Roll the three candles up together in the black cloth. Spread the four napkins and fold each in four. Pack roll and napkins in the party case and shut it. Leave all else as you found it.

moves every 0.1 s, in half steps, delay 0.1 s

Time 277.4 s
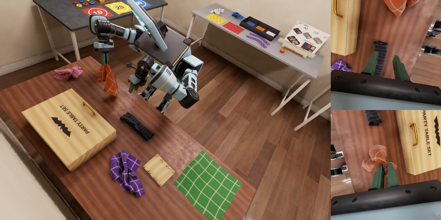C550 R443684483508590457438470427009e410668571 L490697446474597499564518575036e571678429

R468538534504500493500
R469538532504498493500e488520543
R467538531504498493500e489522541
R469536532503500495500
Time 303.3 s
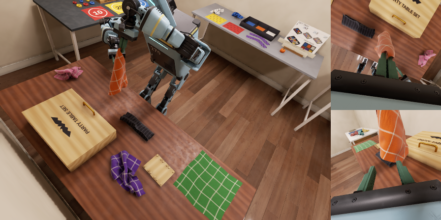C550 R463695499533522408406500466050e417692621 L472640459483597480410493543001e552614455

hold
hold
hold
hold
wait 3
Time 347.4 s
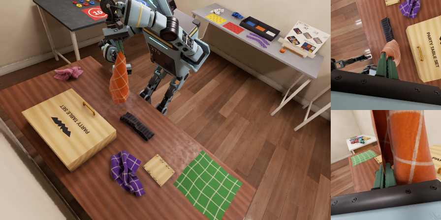C550 R479689454534514407406500466002e426708569 L473640453532590471409521465001e529610482

R509500511510506500500
R510500514513508499500
R506500509
hold
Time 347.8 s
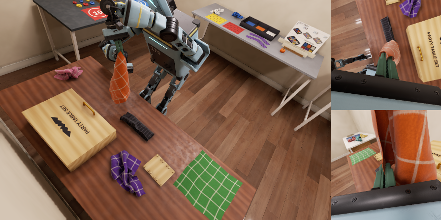C550 R480689456530520407405503470002e428709568 L473641453532591472409521465001e529610482

hold
R500500500
hold
hold
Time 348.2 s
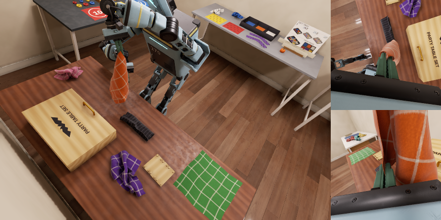C550 R480689456530521407405503471002e428710568 L473641453531591472409521465001e529610482

hold
hold
hold
hold
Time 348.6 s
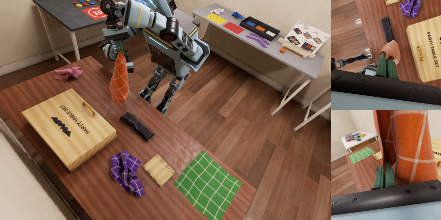C550 R480689457530521407405503470002e428710568 L473641453531591472409521465001e529610482

hold
hold
hold
hold
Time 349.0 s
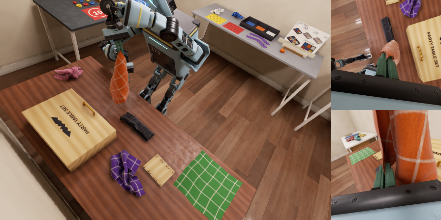C550 R480689457530521407405503470002e428710568 L473641453531591472409521465001e529610482

hold
hold
hold
hold
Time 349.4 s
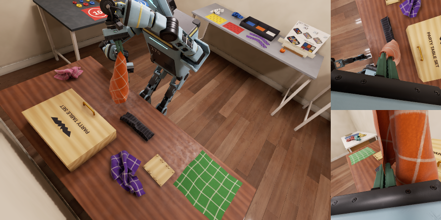C550 R480689457530521407405503470002e428710568 L473641453531591472409521465001e529610482

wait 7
R502500504503502499500 L498500499500502500500
R503500507506504499500 L498502499
R508498510508508498500 L497506498502502501500
R512498515511510498500 L497510498502504504500
R514500519517512497500e505494482 L495512497502504504500
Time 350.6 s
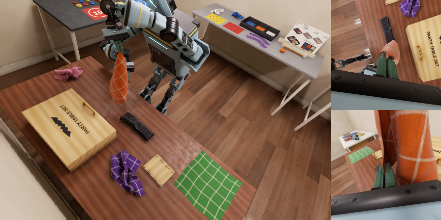C550 R481689458527524407404505474002e429710567 L472641453531591472408520466001e529610482

R514498522519514496500e504490476 L495512497503504502500
R516498523521514497500 L492516497503506502500
R513498523521514497500 L492516497503506502500
R514496522519514496500 L493514496504506505500
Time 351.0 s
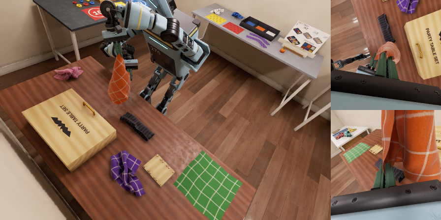C550 R485688463518538409402511486002e431708561 L471645452527592472406519470001e531610479

R514494522519514496500 L493514496504506505500
R513492521521514497500 L493514496503506502500
R511492520521514497500 L492514497503506502500
R511490520519516496500 L492514497502506504500
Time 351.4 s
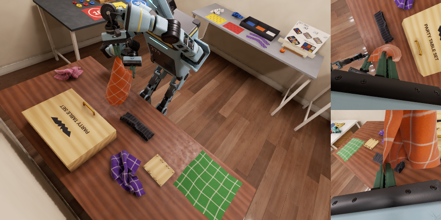C550 R487687467510549414401515496002e433706554 L470647451524593474405517474001e532611478

R511490520519516496500 L493514496502504504500
R511490520521514497500 L495514497505504503500
R509488516521514497500 L492514497505506503500
R507486514519514496500e510456461 L492514497503506502500
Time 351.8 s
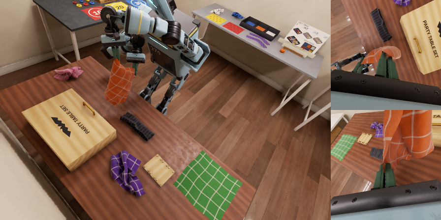C550 R490685472503562421402517510002e437701545 L468651450521595475404515478001e532612476

R508488517519514496500e498444467 L493514496502506504500
R506486516521514497500e497440469 L493514496502506504500
R507484514522514496500e500440471 L493514496503506502500
R505486513521516495500e500442476 L492516497505506503500
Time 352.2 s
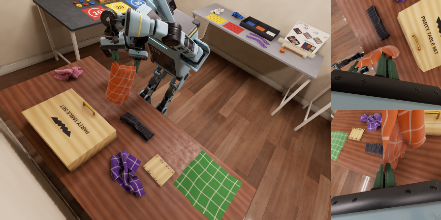C550 R491682475497573431404517522002e437690538 L467654450517596476402513483001e533612474

R504486515519516496500e500444478 L492514497504506505500
R504482512519514496500e503446481 L495514497502506504500
R502480511519514496500e500440486 L493512496502506504500
R502482511521516497500e498434489 L493514496503506502500
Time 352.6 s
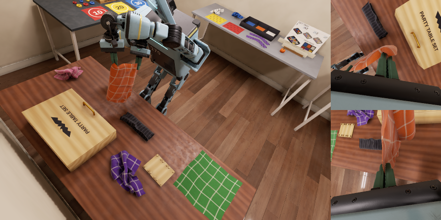C550 R493678479492583445408515537002e438674532 L465657449513597478401511488001e534614471

R502482511521514497500e498434492 L492516497503506502500
R500478510521514495500e502440494 L492514497503504502500
R500478510521514495500e502444497 L493514496502504504500
R500478507519514496500e504444498 L493512496504506505500
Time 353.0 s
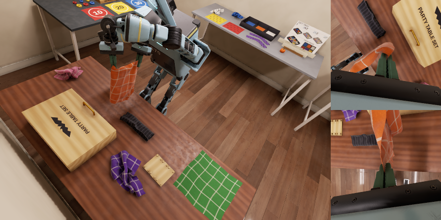C550 R493674481489591460413511549002e438661531 L464660448511597480401509492001e534615469

R498478506519514496500e506448499 L493514496505506503500
R497478505519516496500e507448500 L493514496503506502500
R497478505519516496500e510450500 L492514497502506504500
R498480503517512497500e510460500 L495514497502506504500
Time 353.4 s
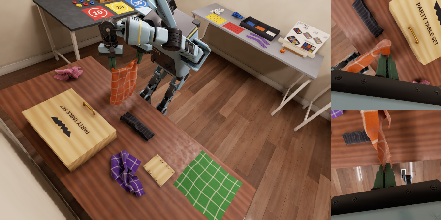C550 R493669482488596476420505559002e440650530 L462663447507598483400507497001e535617467

R498482503514510497500e505466503 L495508497
R498488503509508497500e506472502 L497506498502502501500
R497492501507504497500e501482503 L497506501502502501500
R498496499503502499500e503486502
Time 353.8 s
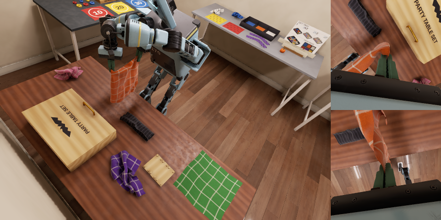C550 R493666483489598485424501564002e441645531 L461665446505599484400505499001e535617467

R500500500
hold
hold
hold
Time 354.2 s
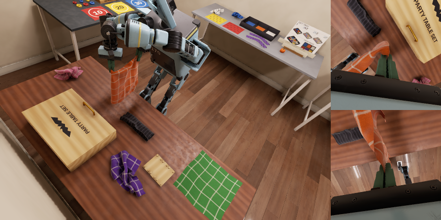C550 R493666483489598487424500565002e441643531 L461666446505599484400505500001e535617466

hold
hold
hold
hold
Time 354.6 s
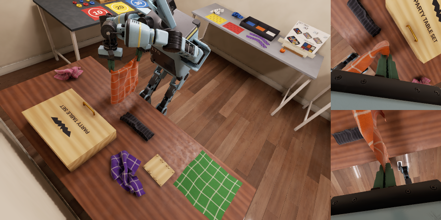C550 R493666483489598487424500565002e441643531 L461665446505599484400505499001e535617466

hold
hold
hold
hold
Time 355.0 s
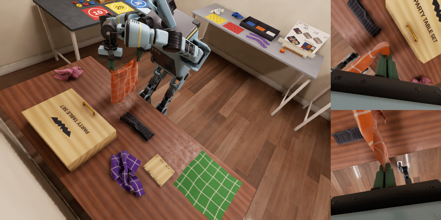C550 R492666483489598487424500565002e441643531 L461666446505599484400505499001e535617466

hold
hold
hold
hold
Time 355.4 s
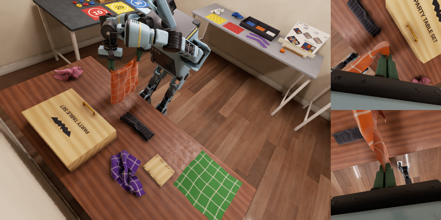C550 R492666483489598487424500565002e441643531 L461666446505599484400505499001e535617466

hold
hold
hold
hold
hold
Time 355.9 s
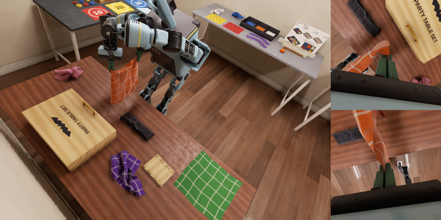C550 R492666483489598487424500565002e441643531 L461666446505599484400505499001e535617466

hold
hold
hold
hold
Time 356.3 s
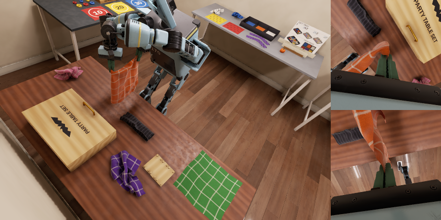C550 R492666483489598487424500565002e441643531 L461666446505599484400505499001e535617466

hold
R496502502502500501500 L496502502502500501500
R491504506503500502500e494488508 L491504503505500503500
R485508512506500502500e488486514 L484508506507502507500
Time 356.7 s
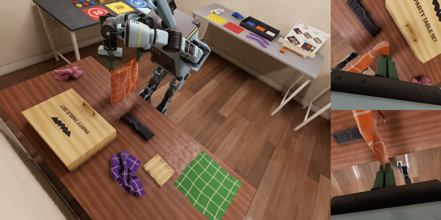C550 R492666484488599488424499565002e441643531 L461666447504599485400504499001e535618466

R480510515508502503500e486484517 L477512509509502508500
R476514518509502504500e485482519 L469514513512502511500e493514500
R471514521512502503500e483478522 L465516515515502513500e489516498
R470514523512500503500e482476526 L464516517516502516500e492514494
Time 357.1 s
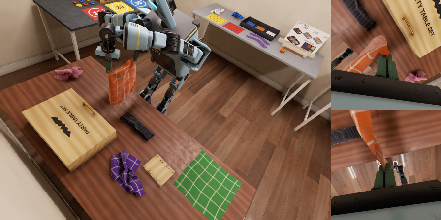C550 R487668487486599494425493565002e438640535 L455668449497600493400497501001e533620466

R467518524511500505500e483478525 L464520517514500515500e490522493
R467516524511502505500e485476526 L464516517514500515500e490522493
R468516526513502506500e488474525 L463514519514502515500
R466514528512502508500e489472527 L464516521513502513500
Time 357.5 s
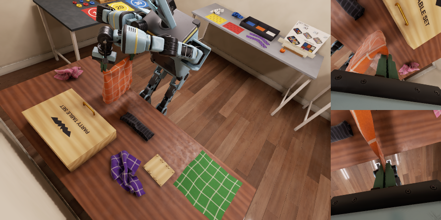C550 R480672493481598504426484565002e433633542 L446673453485599505401485500001e530626464

R466514528510502510500e491470528 L463516526511502512500
R464514529510502510500e491468530 L464514529511502512500
R464514531510500510500e493470529 L464512529509500511500
R464512531509500511500e494474527 L465514530509500511500
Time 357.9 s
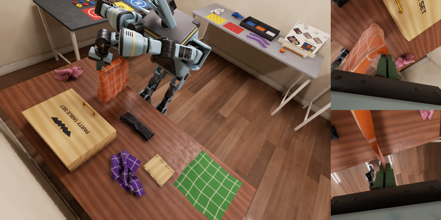C550 R473675498475596510428475564002e432628546 L439676458478597513403477500001e528629465

R465512530509502511500e499470526 L464512531509500511500
R469512527509502508500e502468526 L469512527508500510500
R475508522505500506500e503472521 L474508521506500509500
R483504515504500505500e501484513 L483506515505502506500
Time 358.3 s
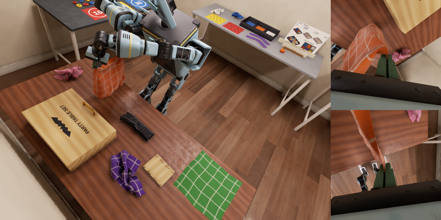C550 R466678504468593517430465563002e431622552 L432678464470594519405470498001e525633466

R489504509504502505500e501494506 L489506509
R494502505 L495502504502500501500
hold
L501498498
